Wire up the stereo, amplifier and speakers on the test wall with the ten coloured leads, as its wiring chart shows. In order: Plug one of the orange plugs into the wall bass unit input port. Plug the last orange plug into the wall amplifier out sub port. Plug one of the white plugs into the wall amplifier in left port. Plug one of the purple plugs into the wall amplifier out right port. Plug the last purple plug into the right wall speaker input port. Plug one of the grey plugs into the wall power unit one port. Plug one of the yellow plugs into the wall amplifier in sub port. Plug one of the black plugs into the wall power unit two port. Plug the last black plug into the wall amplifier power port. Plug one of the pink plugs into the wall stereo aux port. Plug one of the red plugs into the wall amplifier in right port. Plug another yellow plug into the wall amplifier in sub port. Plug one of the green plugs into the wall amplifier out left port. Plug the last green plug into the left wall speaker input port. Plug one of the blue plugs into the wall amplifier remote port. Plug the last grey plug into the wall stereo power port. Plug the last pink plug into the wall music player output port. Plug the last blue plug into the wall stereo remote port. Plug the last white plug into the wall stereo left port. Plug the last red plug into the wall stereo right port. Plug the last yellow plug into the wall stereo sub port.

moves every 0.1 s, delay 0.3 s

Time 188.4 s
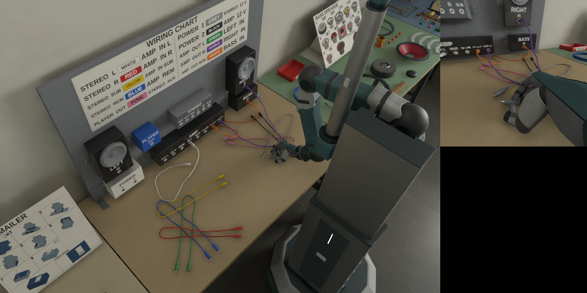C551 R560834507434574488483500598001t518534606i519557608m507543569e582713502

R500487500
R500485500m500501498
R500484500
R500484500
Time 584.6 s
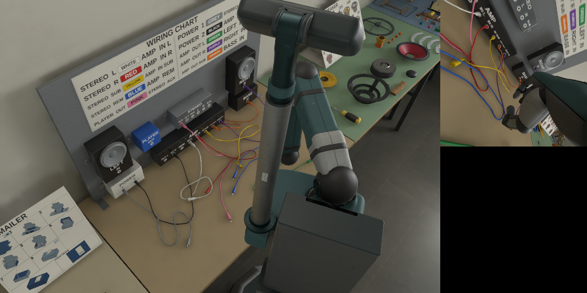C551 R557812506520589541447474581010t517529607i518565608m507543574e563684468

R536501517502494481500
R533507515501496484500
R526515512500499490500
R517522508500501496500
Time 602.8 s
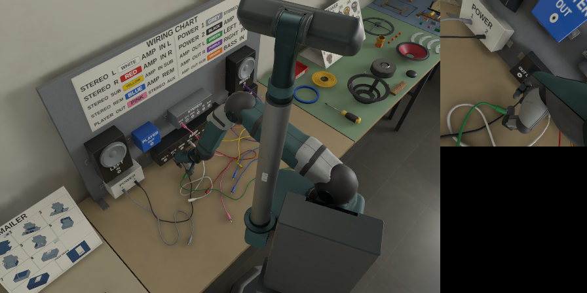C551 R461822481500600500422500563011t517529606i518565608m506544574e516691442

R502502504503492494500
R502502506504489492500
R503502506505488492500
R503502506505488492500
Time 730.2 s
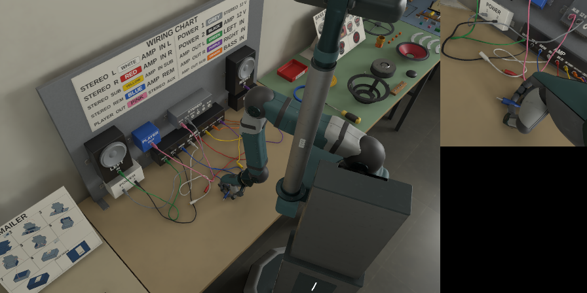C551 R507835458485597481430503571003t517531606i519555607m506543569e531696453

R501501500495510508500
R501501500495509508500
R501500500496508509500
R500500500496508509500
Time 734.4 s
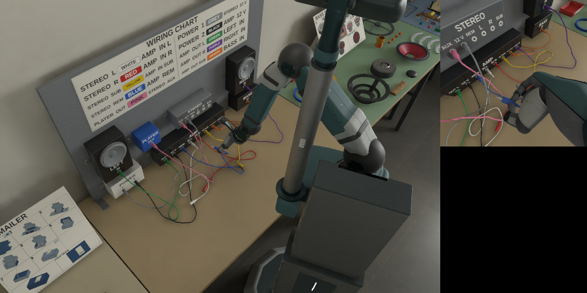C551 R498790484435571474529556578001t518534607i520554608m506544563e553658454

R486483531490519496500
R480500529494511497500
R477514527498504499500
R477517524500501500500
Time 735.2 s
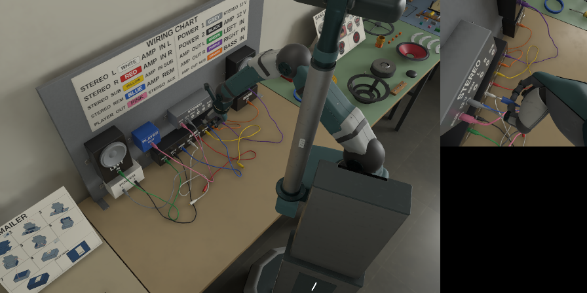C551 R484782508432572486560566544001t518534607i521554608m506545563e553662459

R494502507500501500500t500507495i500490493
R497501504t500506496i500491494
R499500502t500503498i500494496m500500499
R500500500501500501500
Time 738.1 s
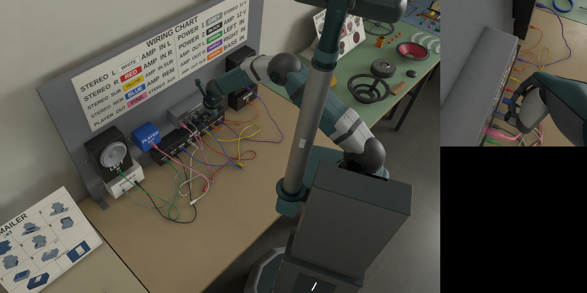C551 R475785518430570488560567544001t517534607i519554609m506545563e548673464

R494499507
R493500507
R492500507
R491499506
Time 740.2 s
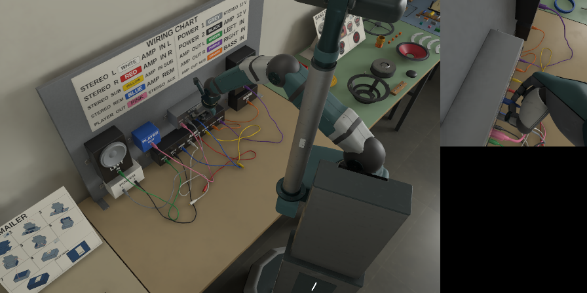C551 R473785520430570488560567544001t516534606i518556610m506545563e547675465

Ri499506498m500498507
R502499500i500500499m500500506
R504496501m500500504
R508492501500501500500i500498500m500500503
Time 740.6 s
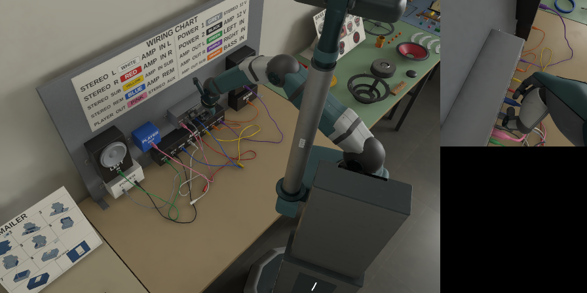C551 R473785520430570488560567544013t516527607i518566608m506544567e547675464

R511489502500502500500
R513488502
R513487502500501500500
R511489501500502500500
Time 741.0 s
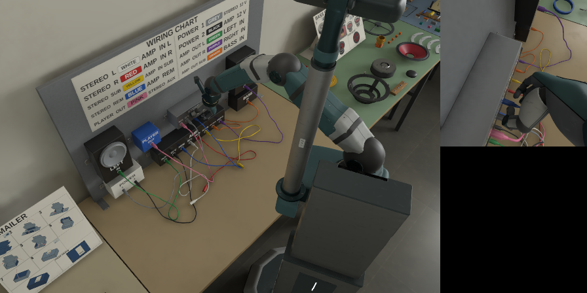C551 R475783520430570489560567543011t517528607i518566607m506543573e548673464

R507494501
hold
R500500500
hold
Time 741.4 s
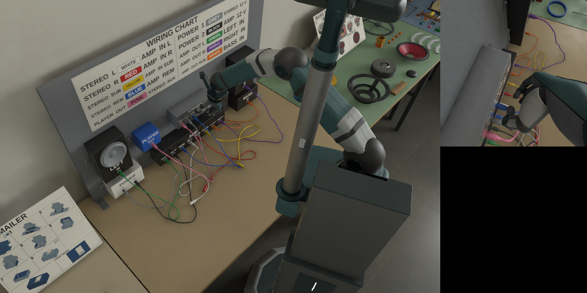C551 R480778521429570491561567542011t517528607i517565607m506543574e552668464

R500499498500499500500
R501495491502495501500
R501490483505491502500
R500485476507488503500
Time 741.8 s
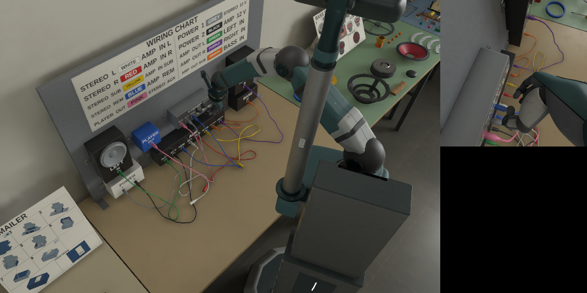C551 R480777521429570491561567542011t517528607i517565607m506543574e552667464

R500486471508485503500
R500495466510482503500
R500507461511480504500
R499519458513478504500
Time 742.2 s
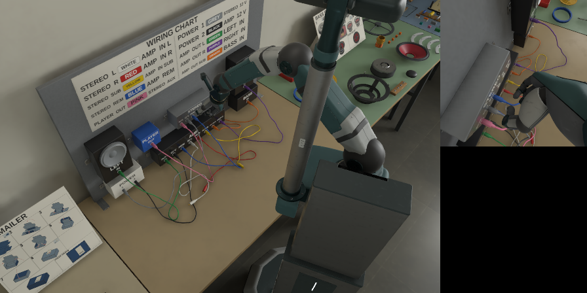C551 R480773514429569487554566553011t517528607i517565607m506543574e554661459

R499528456514478504500
R499531455514478504500
R499532455515478504500
R499532455515478505500
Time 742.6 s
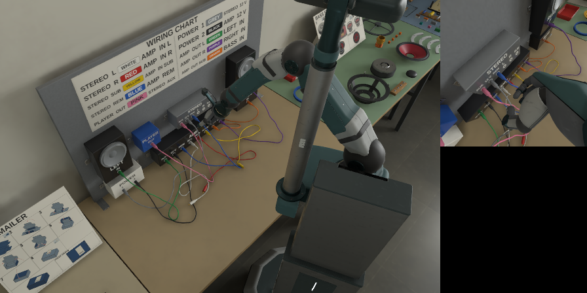C551 R481776498431568477530557577011t517528607i517565607m506543574e554656453

R499531455515479505500
R499530456515479505500
R499530457515480505500
R499528459515481505500
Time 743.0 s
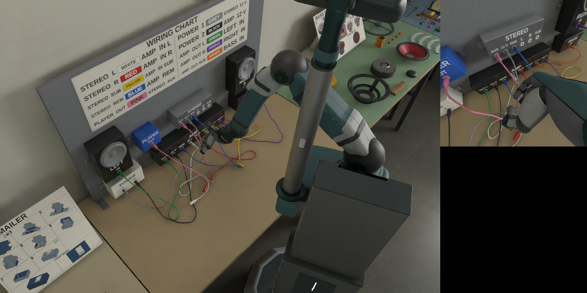C551 R481790478436570470498538592011t517528607i517565607m506543574e546662450

R499526462514483505500
R500526466511486504500
R500527471508488503500
R499527478505492502500
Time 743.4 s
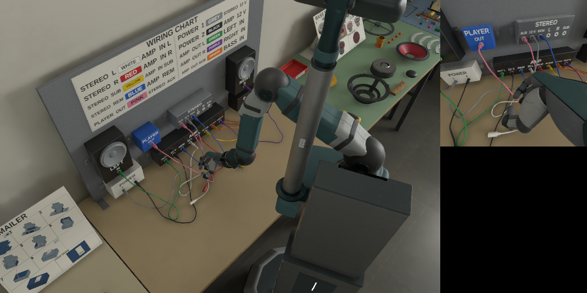C551 R481803460441574467467515593011t517528607i517565607m506543574e536675446

R499525484502496502500
R500521488500498501500
R500518491500498500500
R500513493
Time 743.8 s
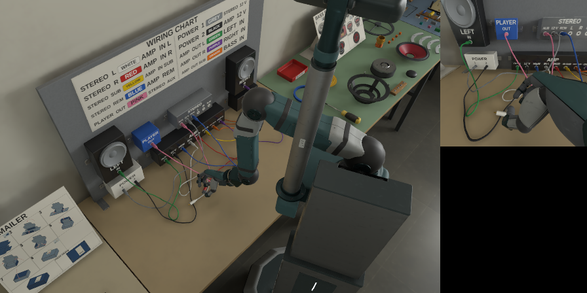C551 R481815448443576467450501587011t517528607i517565607m506543574e528689441

R500508496
R501504498
R500502499500500500500
hold
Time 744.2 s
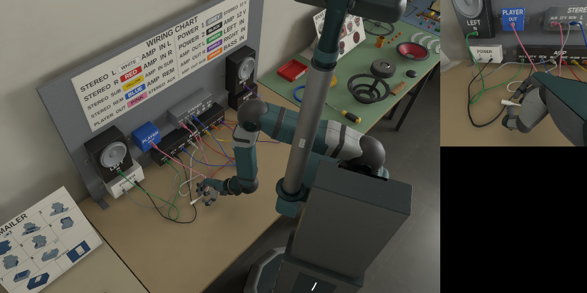C551 R480823444444575465447500585011t517528607i517565607m506543574e525697440

hold
hold
R493504502
R485508505
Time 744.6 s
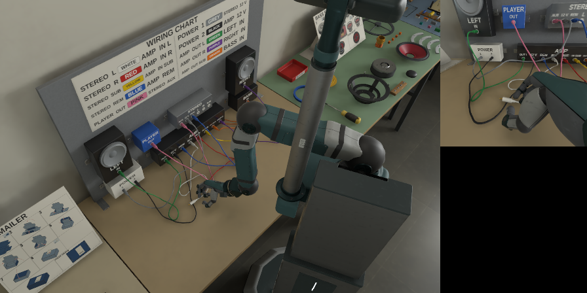C551 R480824443444575465447500585011t517528607i517565607m506543574e525699439

R481511506
R481512506
R488513505
R494513503501500500500
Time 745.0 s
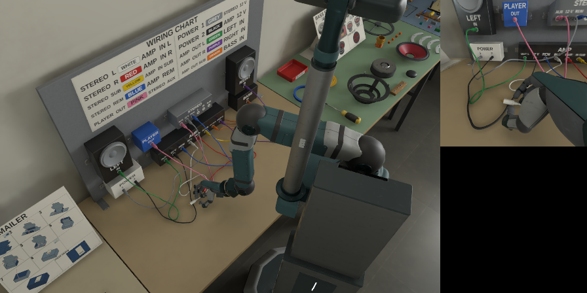C551 R476827445444575465447500585011t517528607i517565607m506543574e525701439

R498511502
R500508501
R501505500
hold
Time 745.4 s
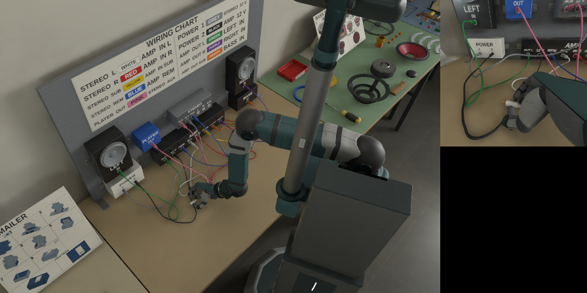C551 R471833446444575465447500585011t517528607i517565607m506543574e524707440

Rt500504500i500496501
hold
Rt500504500i500496501
Ri500501500
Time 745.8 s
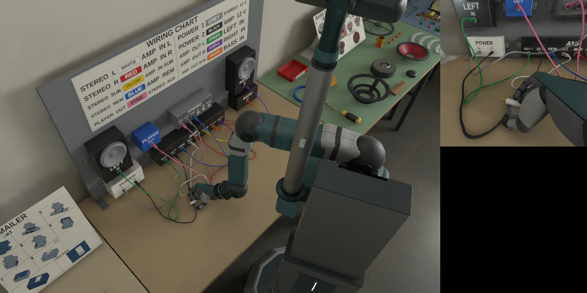C551 R471834446444575465447499585011t517528607i518565607m506543574e524709440

Rt500502500
Rt500502500
Rt500499499i500498500
Rt501502497i501494498m500500498
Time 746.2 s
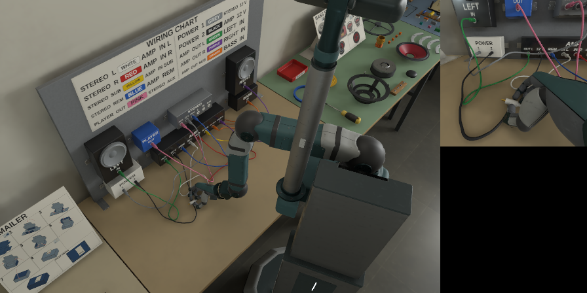C551 R471834447444575466447499585005t517533607i518563608m506543574e524709440

Rt501506496i501490496m500500497
Rt501509495i502489495m500500497
Rt501508497m500500497
R500500500t501508497i502492497m500500497
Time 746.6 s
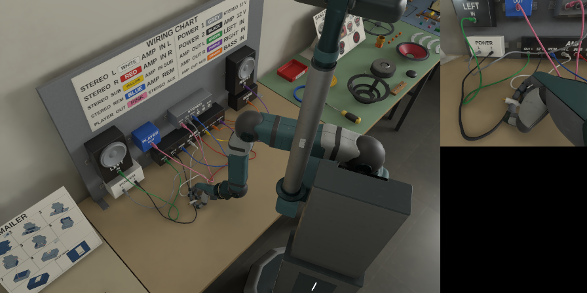C551 R471834447444575465447499585003t518534605i518561607m506543573e524709440

Ri501492497m500500497
R500498500t501509496i501491497m500500497
R500495500i501491496m500500497
R500492500t501510495i502490495m500500497
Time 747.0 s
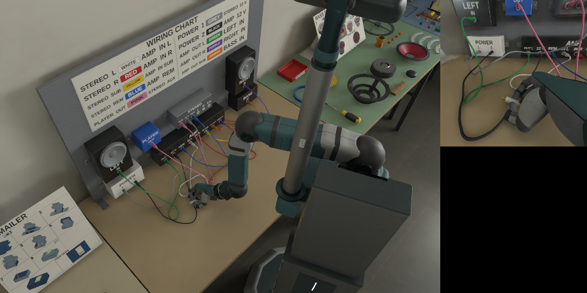C551 R471834446444575465447500585000t518536605i520558606m506543569e524709440

R500490500
R500487499m500501498
R500484499t500509495i499491496
R500484499t500505497i498495498m500501498
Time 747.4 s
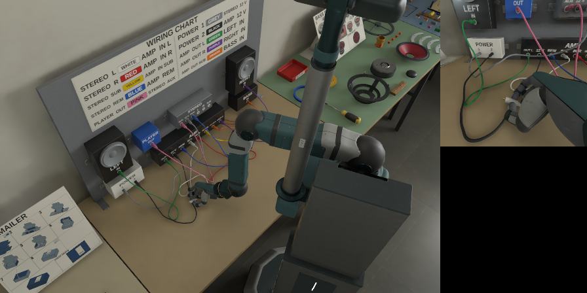C551 R471832446444575465447500585000t518536606i520558607m507543565e524707440

R500484500t500504498i499496498m500501499
R500487500
R500491500
Ri501495498
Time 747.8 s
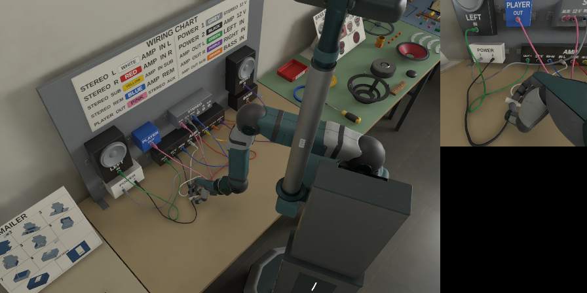C551 R471825446444575465447500585000t518536606i518557607m507544563e525701439

Rt501505497
R500500499
Rt501506497i501494497
R500500500500500500500
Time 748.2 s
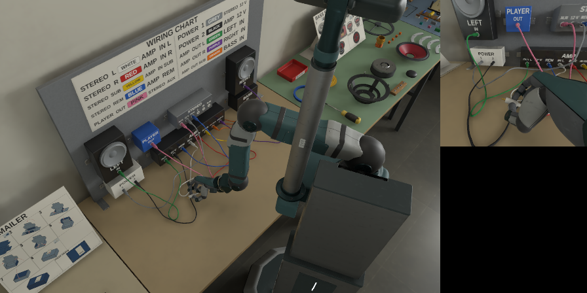C551 R471822447444575465447500585000t518536606i519557607m506545563e525697439

hold
R502494503499501500500t500507497i501493497
R504484507497504499500
R506475512494506498500i501493496
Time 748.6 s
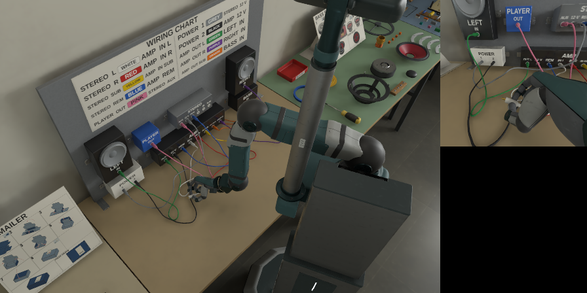C551 R471822446444575465447500585000t518536606i519557607m506545563e525697439

R507468515493508497500t500508496
R509462519491510497500i502492496
R511457524489513496500t501510495i502491495
R514460529488516496500t501511494i502490494
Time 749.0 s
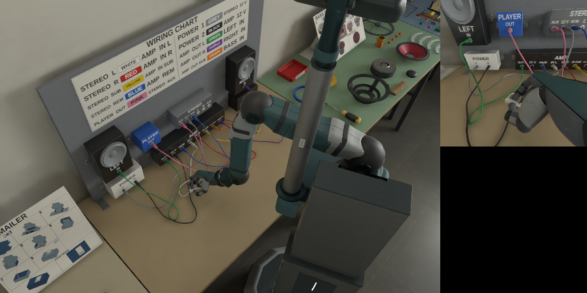C551 R473814450443574465453506588000t518536606i518557608m506545563e528690441

R517467534486519495500
R518476537484521495500
R518480538484523495500
R518481538485523495500
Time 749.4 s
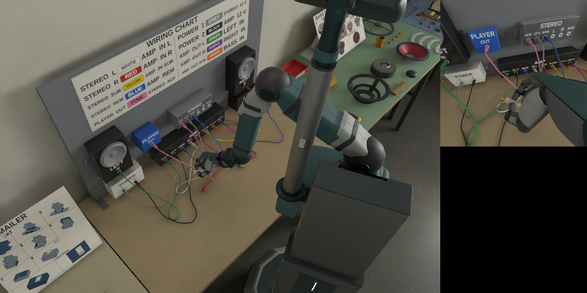C551 R478797461439571465474524594000t517536606i519557608m506545563e537671444

R518481538486523496500
R519482539486523496500
R519482538486523496500
R518482538486524496500
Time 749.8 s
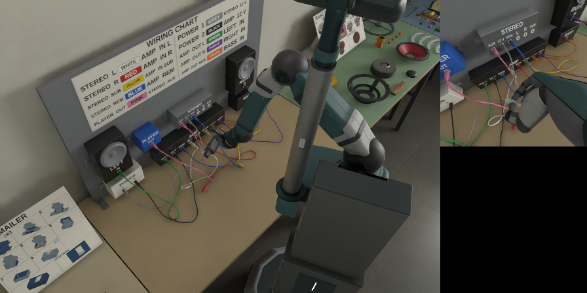C551 R485787477433568470508546588000t517536606i518557608m506545563e548659448

R518481538487524496500
R514485538489522496500
R507492539490519496500
R496503537493514497500
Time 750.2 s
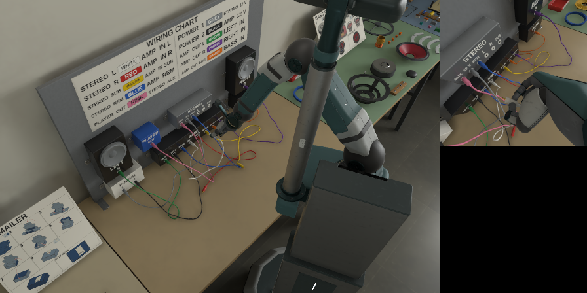C551 R493779493428567482540562568000t517536606i518557608m506545563e557653452

R485513532497507499500
R480517526
R481515522
R483511519
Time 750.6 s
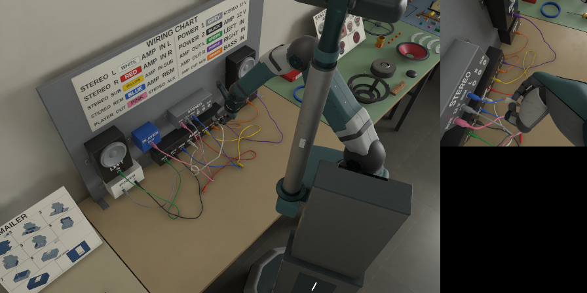C551 R493778509427568491557567547000t517536606i518557608m506545563e559655457

R486507516
R489504512
R492502508
R495501504
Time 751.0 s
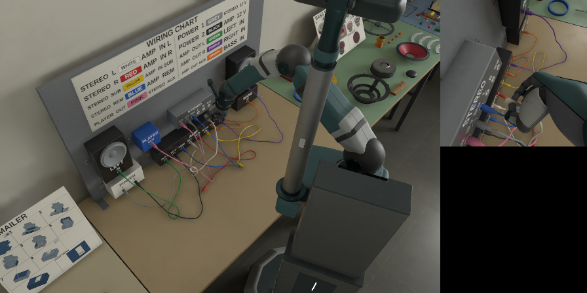C551 R485784519428568492558567547000t517536606i518557608m506545563e553666463

R498501502
hold
Rt500511494i502489493
hold
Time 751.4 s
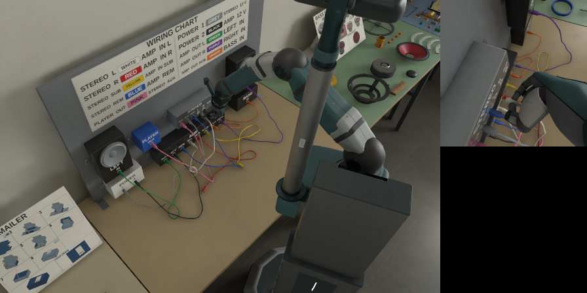C551 R482785522427568492558567547000t517536606i518557608m506545563e551670465

hold
R499500502499498498500
R498500504498496496500
R497500504499496497500
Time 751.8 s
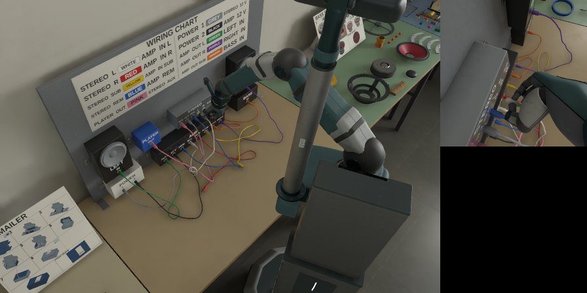C551 R482785522427568492558567547000t517536606i518557608m506545563e551670465

R497500504
R497499504
R497500503
R497500503
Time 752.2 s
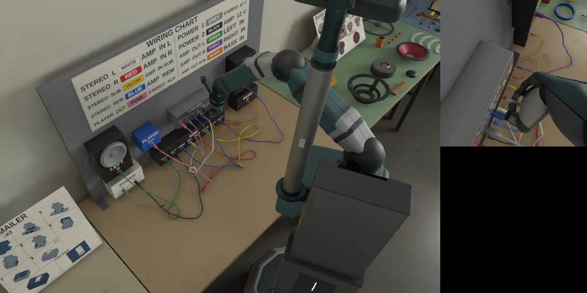C551 R481785523430571488558565549000t517536606i519557608m506545563e551672466

R498500502
hold
R499500501
hold
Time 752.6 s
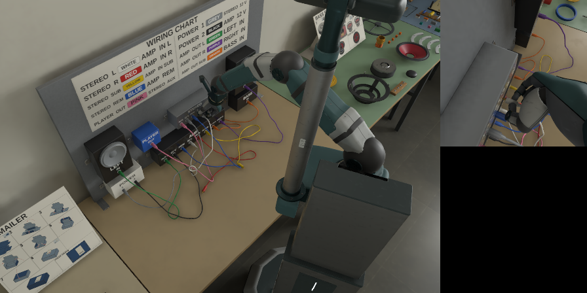C551 R479785525430571488558565549000t517536606i519557608m506545563e550674467

hold
R498499501t501513493i503487491
R497499501t502519489i504482487
R496498502t502519488i504481486
R495497504t502520488
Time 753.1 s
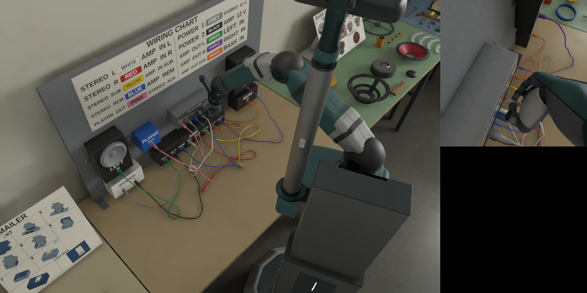C551 R479785525430571488558565549000t516536606i519557608m506545563e550674467

R494498505500500500500i504480485
R495498506
R494499506
R493500505
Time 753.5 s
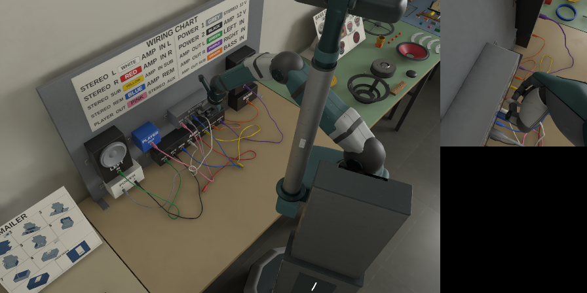C551 R479785525431571488558565548000t516537606i519557608m506545563e550675467

R493499504
R493498504t507518490
R493497504
R493496504
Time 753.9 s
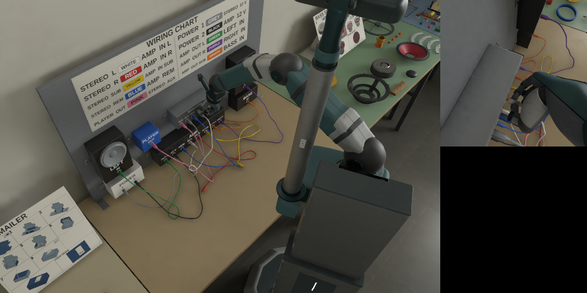C551 R478785526431571488559565548000t512538605i519558608m506545563e549676468

hold
R496497503
hold
hold
